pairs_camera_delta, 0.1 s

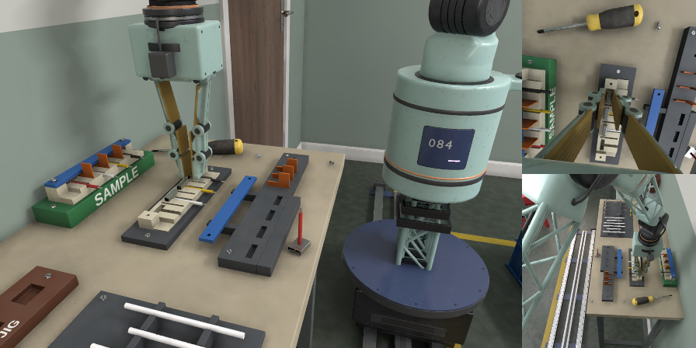R -126 -18 677, 2 89 46, 95 12 -28, 16. Base. Camera 336, -2 -89 -46

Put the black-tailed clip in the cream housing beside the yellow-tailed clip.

position x=+0 y=-3 z=-1 rotation rx=+0.2 ry=+0.0 rz=-0.1 grip=+6 | base forward=+0 left=+0 turn_left=+0.0
